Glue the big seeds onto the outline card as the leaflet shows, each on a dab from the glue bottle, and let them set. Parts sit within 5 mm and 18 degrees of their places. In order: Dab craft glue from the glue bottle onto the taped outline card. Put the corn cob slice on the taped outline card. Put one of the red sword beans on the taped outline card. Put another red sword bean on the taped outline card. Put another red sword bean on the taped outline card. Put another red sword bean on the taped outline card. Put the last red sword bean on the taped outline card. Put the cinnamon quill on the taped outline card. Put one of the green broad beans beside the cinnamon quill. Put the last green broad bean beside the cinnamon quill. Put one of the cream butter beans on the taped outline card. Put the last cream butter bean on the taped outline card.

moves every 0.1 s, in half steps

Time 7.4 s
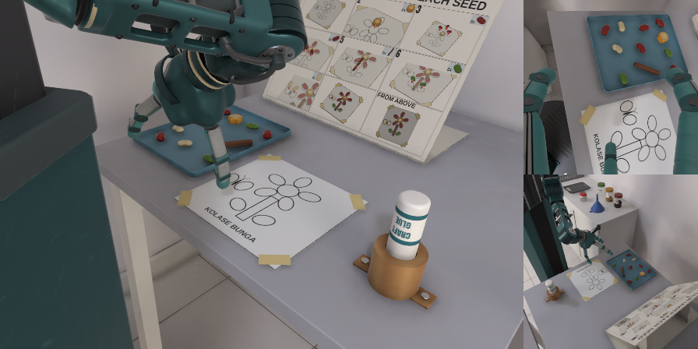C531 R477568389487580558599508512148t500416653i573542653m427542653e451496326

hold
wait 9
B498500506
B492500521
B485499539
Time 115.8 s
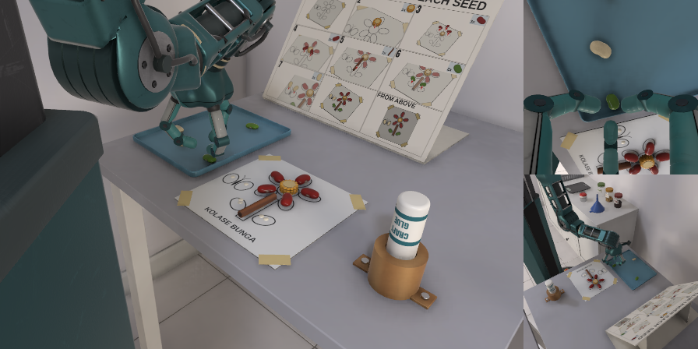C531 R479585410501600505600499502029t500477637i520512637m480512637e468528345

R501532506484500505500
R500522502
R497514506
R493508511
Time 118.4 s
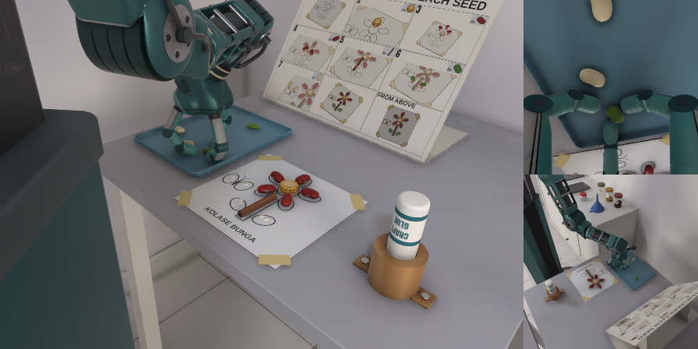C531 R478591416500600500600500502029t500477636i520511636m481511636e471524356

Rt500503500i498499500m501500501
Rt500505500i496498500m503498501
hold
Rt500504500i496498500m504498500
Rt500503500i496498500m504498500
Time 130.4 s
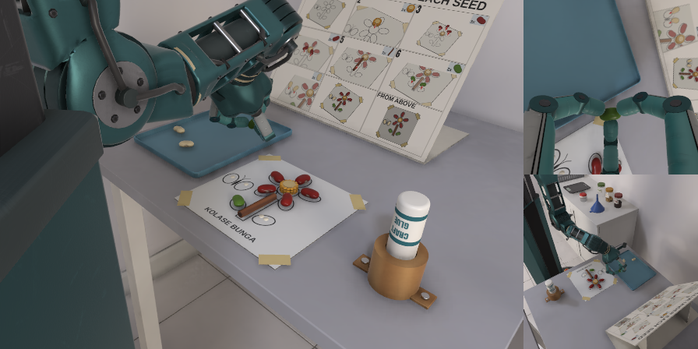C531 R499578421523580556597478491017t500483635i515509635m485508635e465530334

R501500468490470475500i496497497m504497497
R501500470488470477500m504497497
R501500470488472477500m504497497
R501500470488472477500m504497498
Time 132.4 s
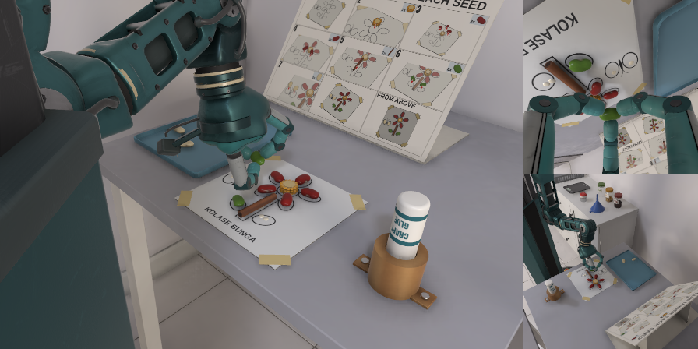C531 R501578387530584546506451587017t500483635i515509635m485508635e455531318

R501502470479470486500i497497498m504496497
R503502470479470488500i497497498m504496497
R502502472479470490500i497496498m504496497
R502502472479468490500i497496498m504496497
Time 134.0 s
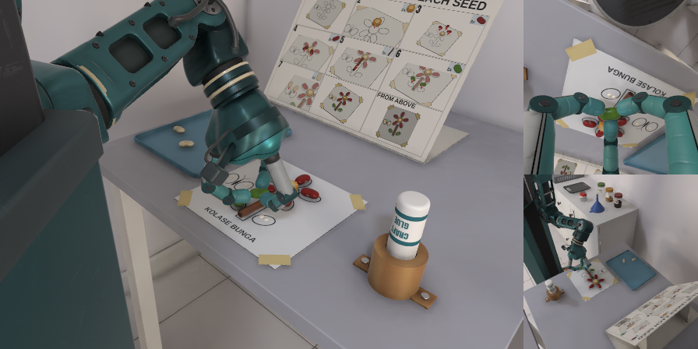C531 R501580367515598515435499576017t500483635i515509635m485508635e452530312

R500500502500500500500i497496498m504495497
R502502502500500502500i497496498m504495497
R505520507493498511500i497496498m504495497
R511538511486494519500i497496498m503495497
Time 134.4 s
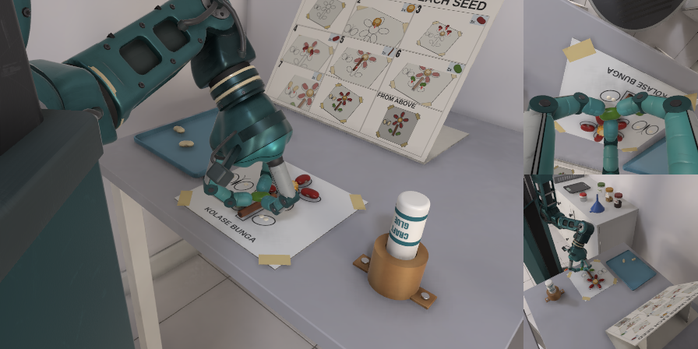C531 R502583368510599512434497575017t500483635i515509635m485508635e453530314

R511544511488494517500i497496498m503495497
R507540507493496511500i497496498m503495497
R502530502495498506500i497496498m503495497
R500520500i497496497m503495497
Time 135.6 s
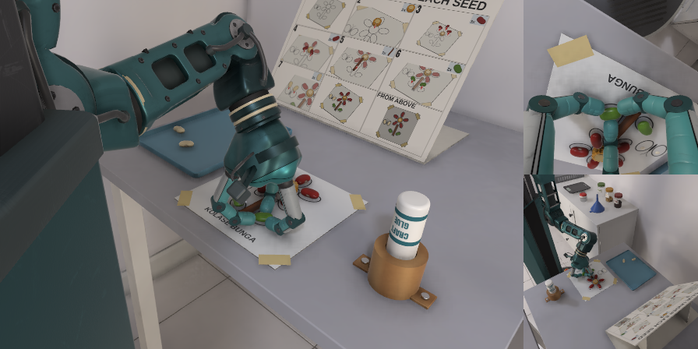C531 R503592369502600507432496573019t500482635i516509636m485509636e456531321

Rt500498500i502501500m498501500
Rt500498500
Rm498501500
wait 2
R500498500
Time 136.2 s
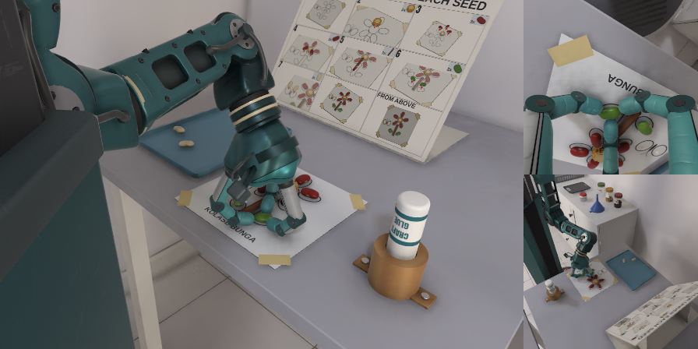C531 R503592369502600507432496573023t500480635i518510636m483510635e456531321

Rm499501500
R500496500t500499500
R500492500t500499501m499501501
R500478502t500499501i501501501
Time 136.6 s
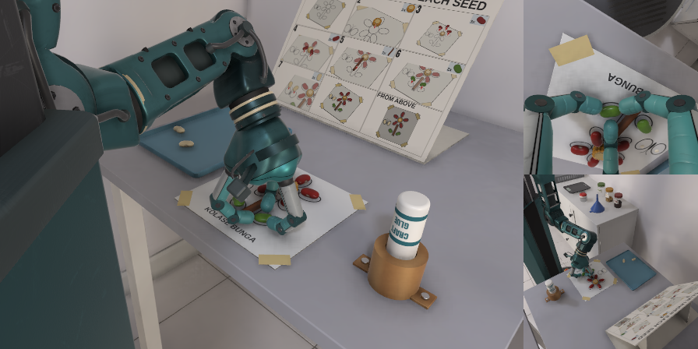C531 R503591369502600507432496573025t500479636i518510636m482510635e456531321

R498462504502500498500
R488446517510496495500
R477438528519492490500
R468452539523490484500
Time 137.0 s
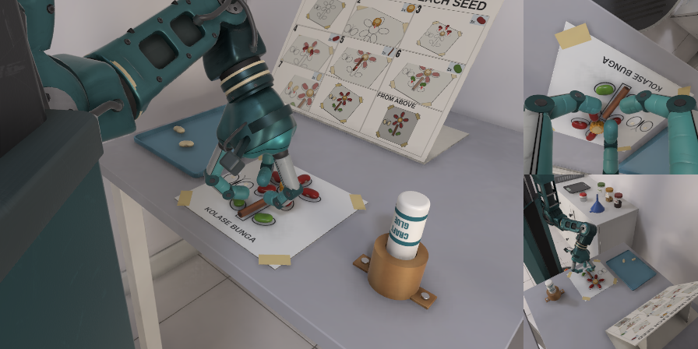C531 R501580372506599514430494571026t500479636i518511636m482511636e455531318

R464476547528488480500
R457494556530486481500
R452500566530484483500
R445500577523482488500
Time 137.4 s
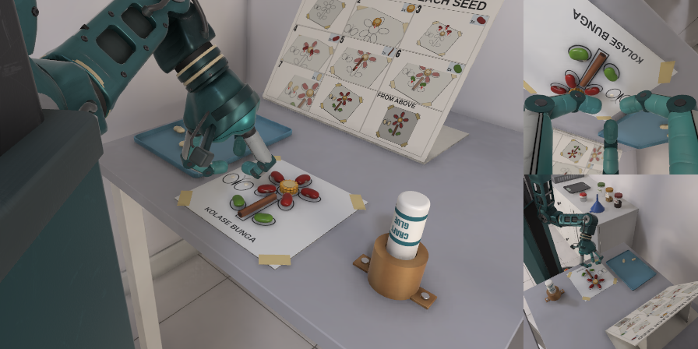C531 R492577385518592535422491562026t500479636i519511636m482511636e456530311

R440500587516478495500
R440502593506478503500
R440506593493478505500
R442506591481478506500
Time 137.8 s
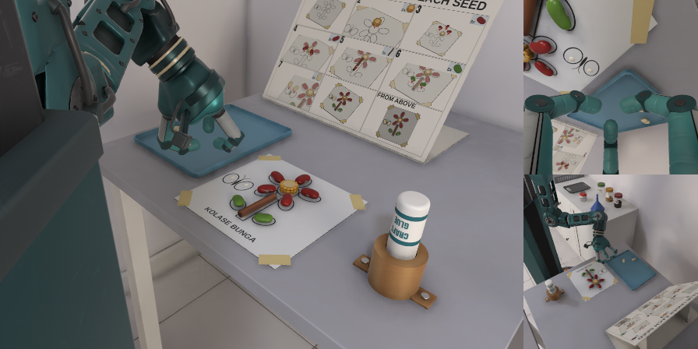C531 R479577404512590541414489549026t500479636i519511636m482511636e458531323

R444508585475478508500
R454508572473482508500
R465506553477486508500
R481502528488492505500
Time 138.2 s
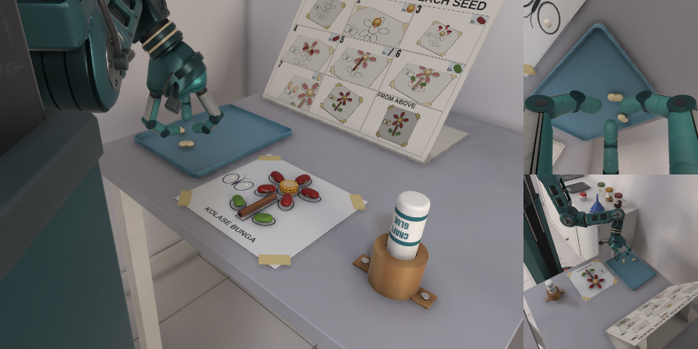C531 R469579419503597526408493539026t500479636i519511636m482511636e456528345

hold
R500500500
hold
hold
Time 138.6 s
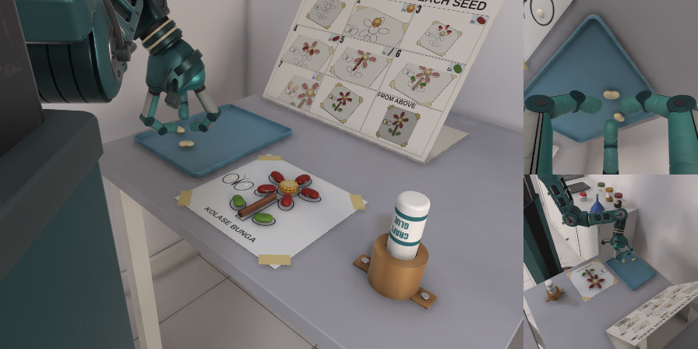C531 R468579420502597524408493538026t500479636i519511636m482511636e456528347

R501516508484502503500t500499500m499500500
R501534516470504503500
R500544518468506503500
R499548514474504504500
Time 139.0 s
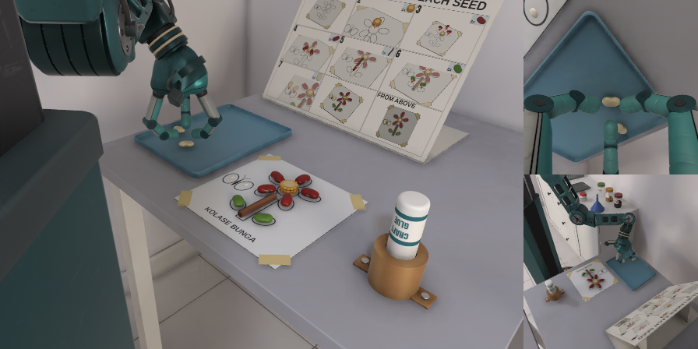C531 R468586422501600508409498541027t500478636i519511636m481511636e456524359

R499538506484502503500
R500524500
R500512498
hold
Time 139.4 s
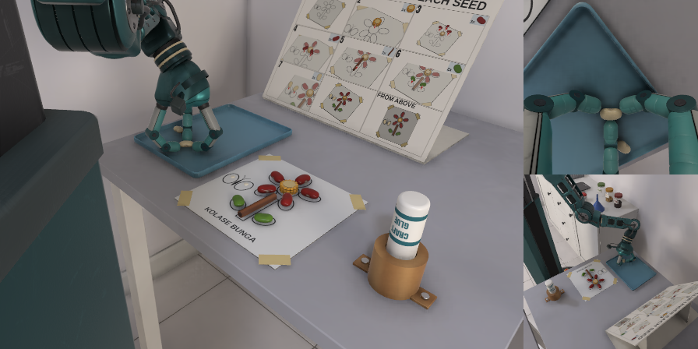C531 R468591422500600500409500542027t500478636i518511636m481511636e456520365

Ri501501500
hold
Rt500503500i498499500m502499500
Rt500505500i496498500m504498500
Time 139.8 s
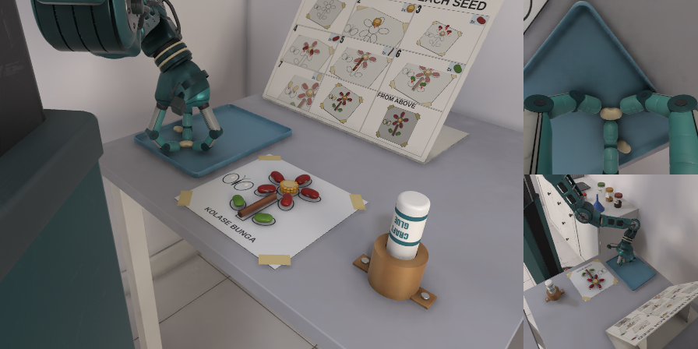C531 R468592422500600501409500542027t500478636i519511636m481511636e456520365

hold
Rt500504500i496498500m504498500
Rt500503500i496498500m504498500
Rt500499500i499500500m501499500
Rt500501498i497498497m503498497
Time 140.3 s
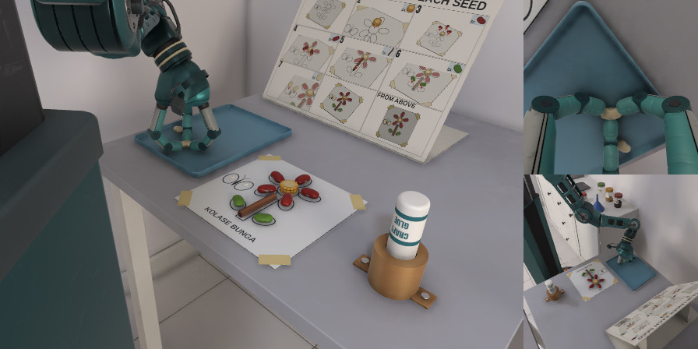C531 R468591422500600501409500542018t500483637i515509637m485509637e456521365

Rt500503497i495497495m506497495
R500500500i495497496
R500482500m505497497
R502462498502500498500t500502499i496498498
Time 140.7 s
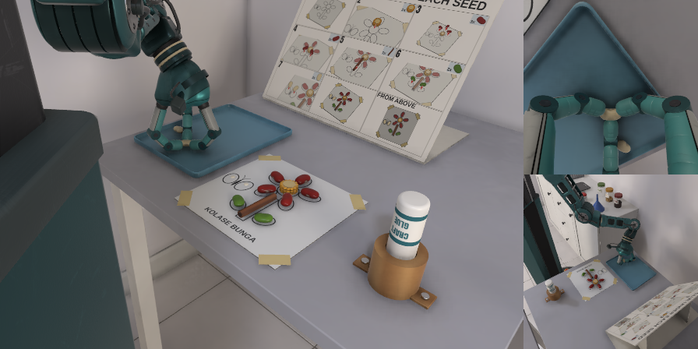C531 R468590422500600501409500542017t500483635i514508635m485509635e456521364

R509446489512496497500
R514438477525492494500
R519452470531490493500
R521476466533490491500
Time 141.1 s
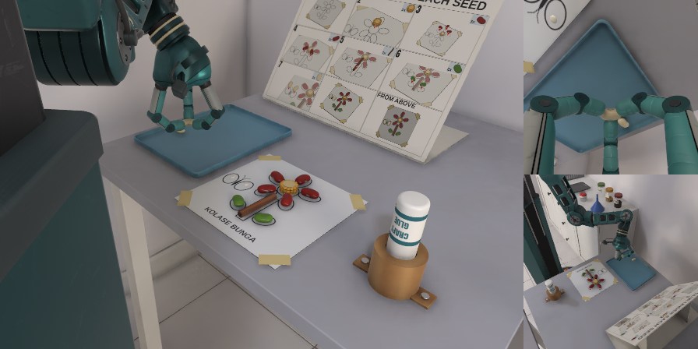C531 R471579419503599516407497537017t500483635i514508635m485509635e457527351

R525492464535488489500
R527498462535486487500
R534500453530484483500
R543502444524482480500
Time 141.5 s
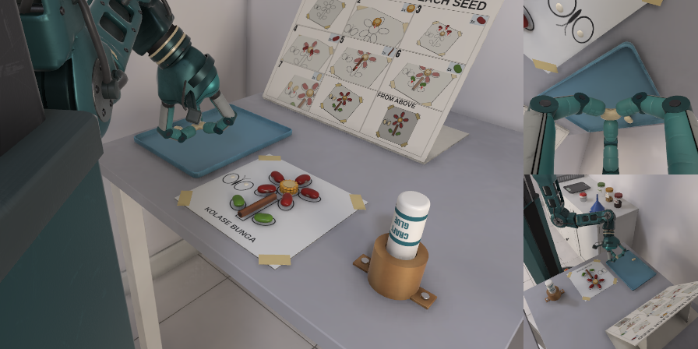C531 R477578411509592539404498527017t500483635i514508635m485509635e458531328

R552502434508478481500
R554504428490478481500
R552506434477478486500
R545508446470480493500
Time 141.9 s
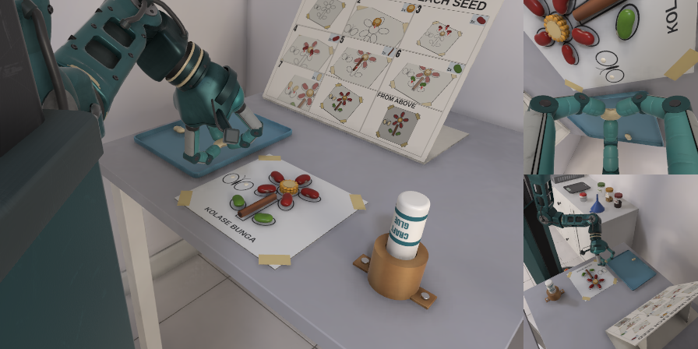C531 R487578399514591540401509513017t500483635i514508635m485509635e457530312

R540508455468484499500
R533508463470486501500
R520506478482492500500
hold
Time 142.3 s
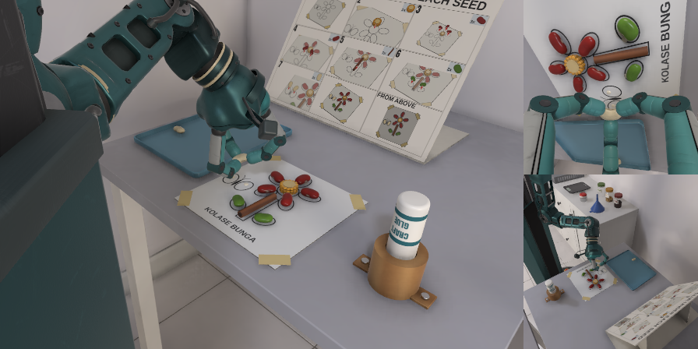C531 R495580389510597521401511498017t500483635i514508635m485509635e455530313

Rm505496497
Rm505496497
R500502502498500500500m505496497
R502510504488498505500m505496497
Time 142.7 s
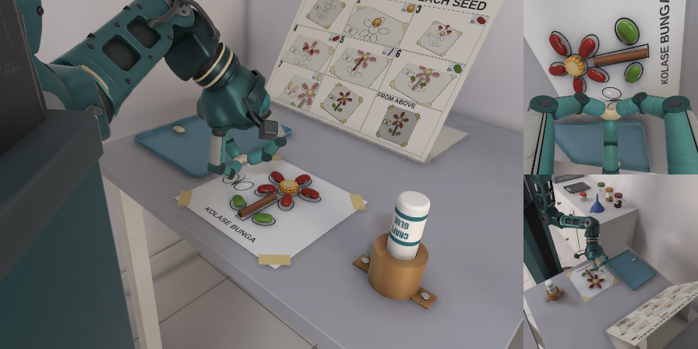C531 R495580389511597520401511498017t500483635i514508635m485508636e456530313

R505518508477494510500m505496497
R507526511473492514500m505496497
R505532510473492514500m505496497
R503534508477494512500m505496497
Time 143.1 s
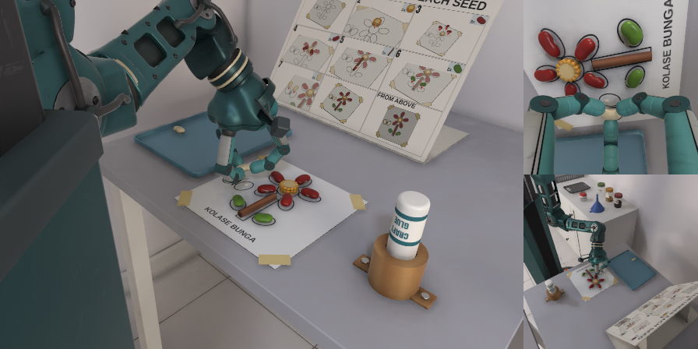C531 R496585390503600505400503493017t500483635i514508635m485508636e458531324

R503532506483496509500m505496497
R504526502492498505500i497497499m505496497
R500520500
R500510500m505496496
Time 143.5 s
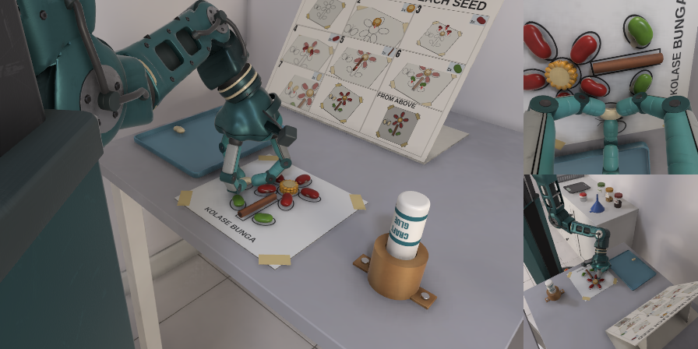C531 R496592391497600494401497490017t500483635i514508636m485508636e460531330

R500504500500500500500i496497497m505496496
R500502500m505496496
Rm504496497
Ri497498498m503497497
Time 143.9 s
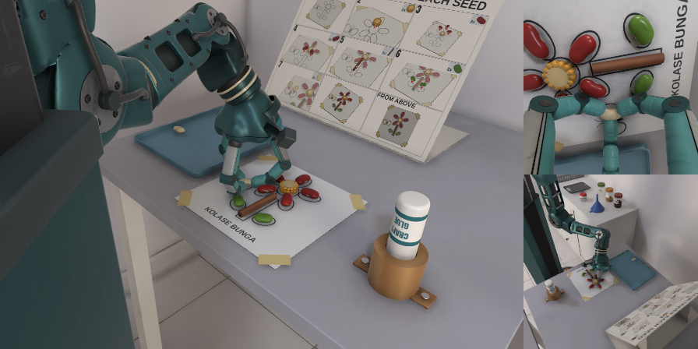C531 R496592391497600494401497490016t500483635i514508635m485508636e460531330

R500500500t500501500i499499500m501499499
Rt500499500i501500500m499500500
Rt500498500i501501500
R500500500t500498500i502501500m499501500
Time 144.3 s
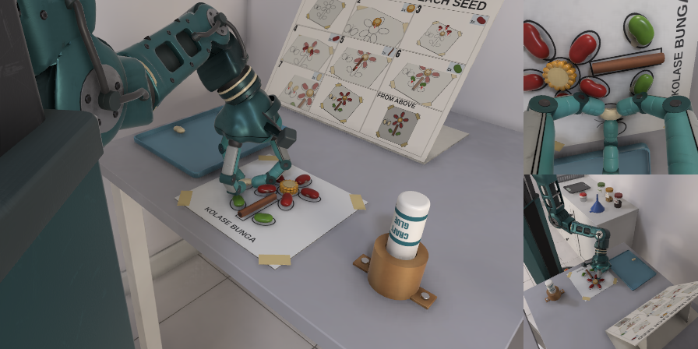C531 R496592391497600494401497490019t500482635i515509636m484509636e460531330

Rt500497500i502501500m498501500
Rt500498500i502501500
Ri502501500
Ri502501500
hold
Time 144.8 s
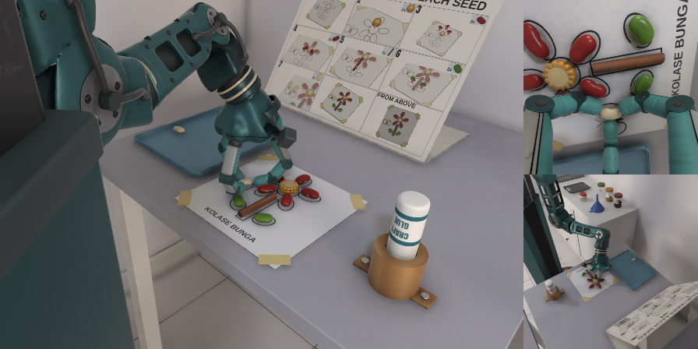C531 R496592391497600494401497490024t500480635i517510635m482510636e460531330

R500498500
R500496500
R500492500
R498478500i500500501
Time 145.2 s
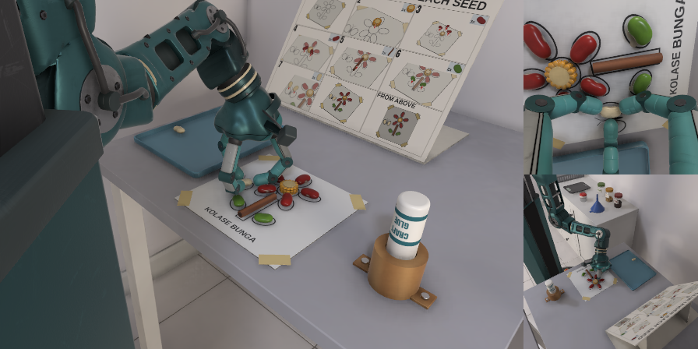C531 R496590391497600494401497490024t500480635i518510635m482510636e460531330

R498462504504498498500t500499501m499500500
R491448509512490497500i500500501
R484442517521484494500
R480454522525480490500
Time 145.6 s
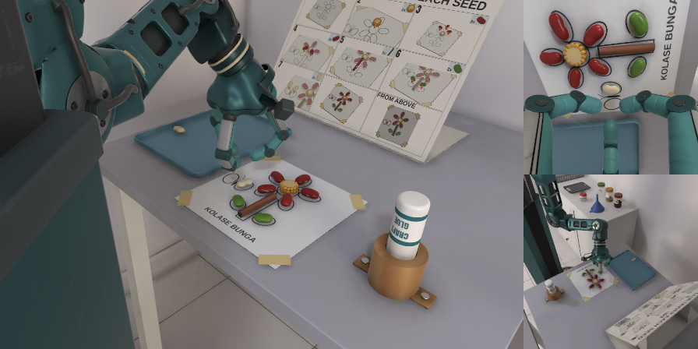C531 R494580394501600505402502482026t500479636i518510636m482511636e459531326

R478474524527478488500
R478490524529476487500
R478496526529476487500
R475500528527476486500
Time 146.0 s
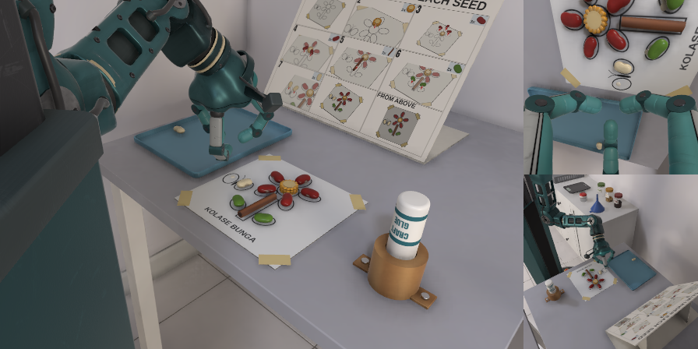C531 R490577399507597523406514469026t500479636i518510636m482511636e457530315

R475500528525476484500
R473502532521474484500
R471502536520472484500
R468500539515468485500
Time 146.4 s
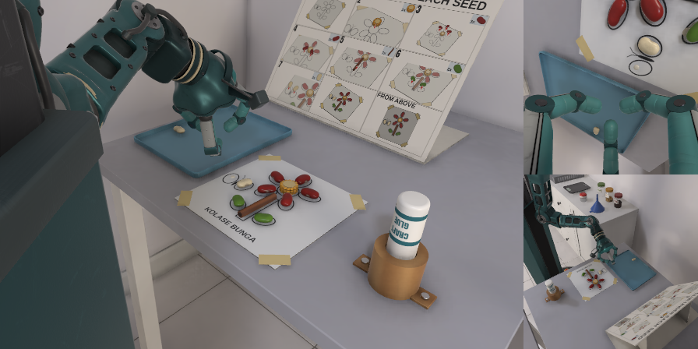C531 R484577406512591540416531455026t500479636i518510636m482511636e457530309

R466500541511466485500
R466500545505464486500
R464502547499464488500
R464500549495464490500
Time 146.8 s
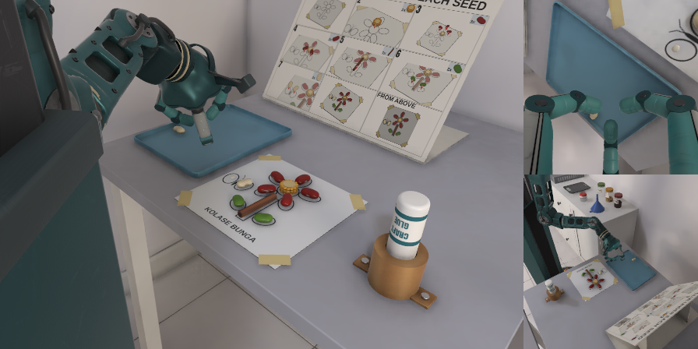C531 R476577417509588546437541435026t500479636i518510636m482511636e458530312

R466502547491466489500
R468502545487466491500
R468504543483466492500
R468504543480466494500
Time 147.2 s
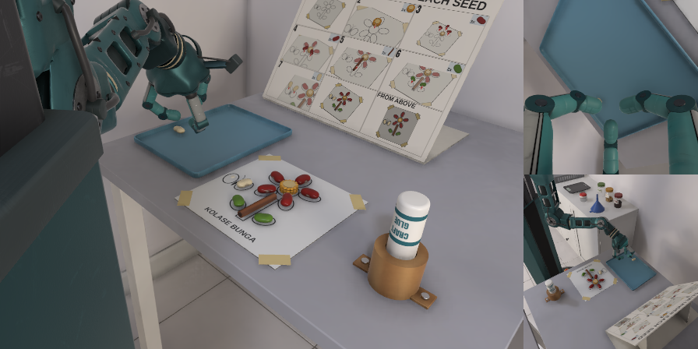C531 R468578427505592539458537417026t500479636i518510636m482511636e458531322

R468506543480468494500
R470506540480470494500
R475506536480472496500
R484502523486482499500
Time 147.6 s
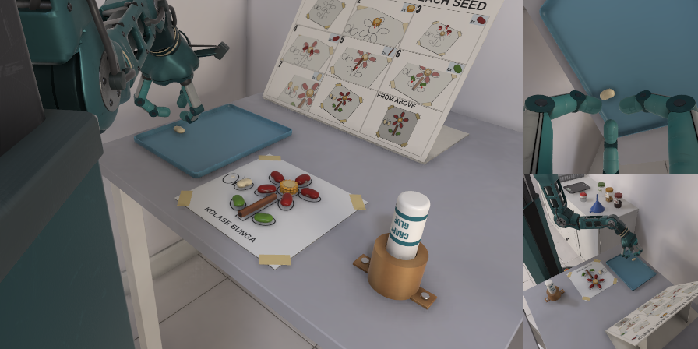C531 R462580434501597526478525406026t500479636i518510636m482511636e458530336

hold
hold
hold
hold
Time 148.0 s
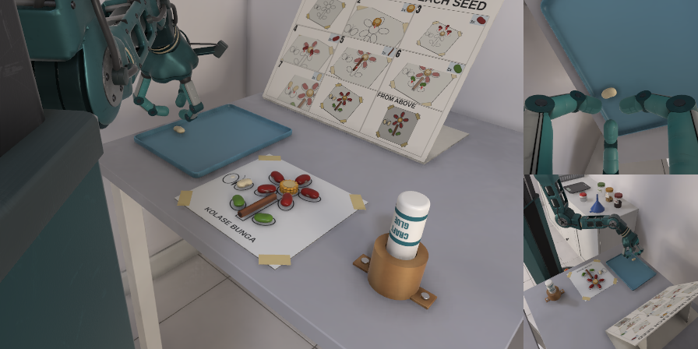C531 R462579434501597525479524405026t500479636i518510636m482511636e458530338

R501516508486502501500t500497500i503502500m498501500
R503534514470504501500m497501500
R502544518466504503500
R503548514472504502500
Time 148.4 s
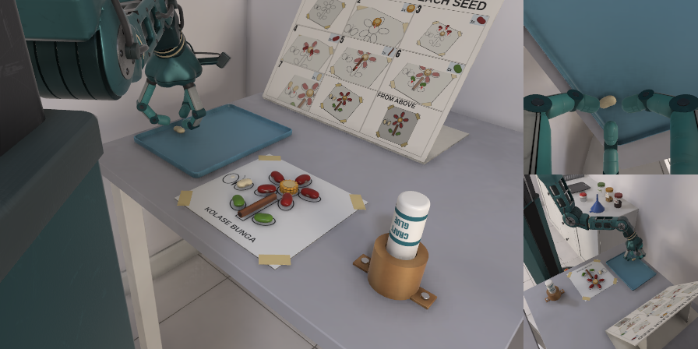C531 R462587437500600505477505403031t500476636i521512637m479512636e458527348

R501538508484502501500
R500526502494502501500
hold
R500504498500500500500
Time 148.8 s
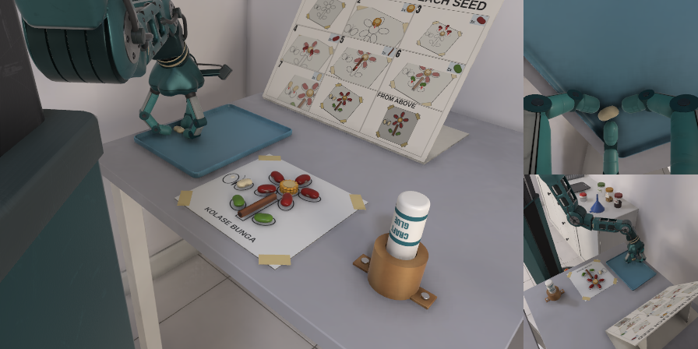C531 R463591437499600500475500403032t500476636i521512636m479512636e458525354

hold
R500502500
Rt500504500i498499500m502499500
Rt500506500i496498500m504498500
hold
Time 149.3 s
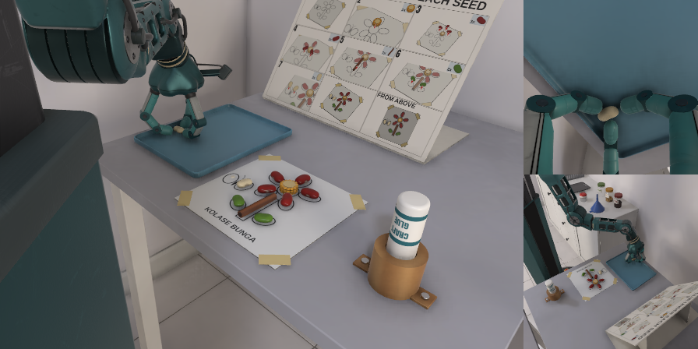C531 R463592437500600500476500403025t500481636i519511636m481511636e458525354

Rt500504500i496498500m504498500
Ri496498501m504498501
Rt500503501m504498501
Rt500503500i496498500m501499500
Rt500499499i499499499m501499499
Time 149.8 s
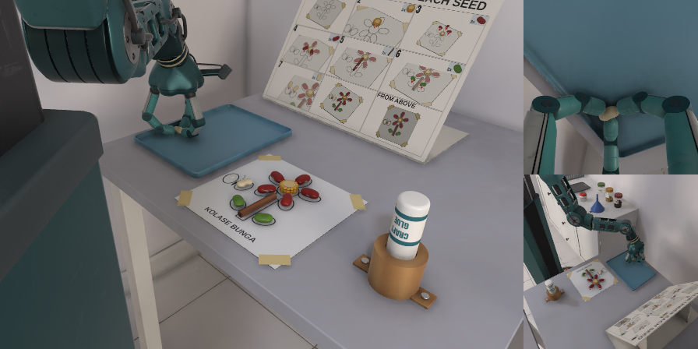C531 R462591437500600500476500403017t500484637i515509637m485509637e458525354

Rt500501498i497498497m504498497
Rt500503497i495497496m507496496
R500498500t500503498i496498497m505497497
R500482498t500502499i498499499m503498498
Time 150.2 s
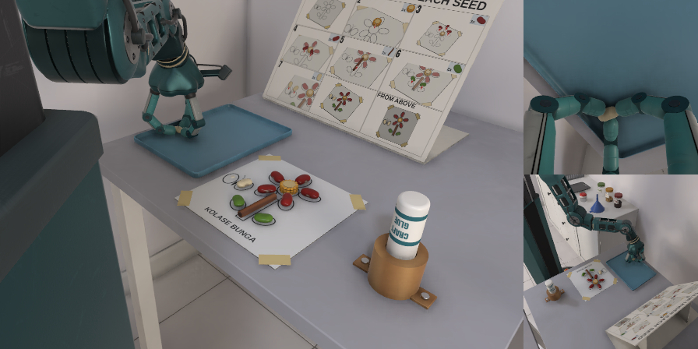C531 R462592437500600500476500403016t500484635i514508635m486508636e458525354

R502462496504504498500
R507446489512510499500
R512440477520518498500i497498499
R515454471526522498500i497498498m504497498
